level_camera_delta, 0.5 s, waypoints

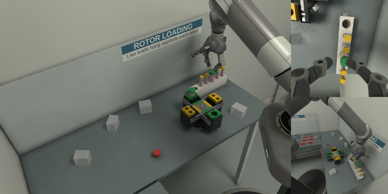R 311 794 1157, -2 100 3, -54 -3 84, 30, tips 0 -28 176, 30 124 157, 0 25 178, -30 125 156. Base. Camera 980, -4 65 76, 100 6 0

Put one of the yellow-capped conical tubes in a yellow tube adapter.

R551511560500500500499t500499500i500500500m500500500r500500500
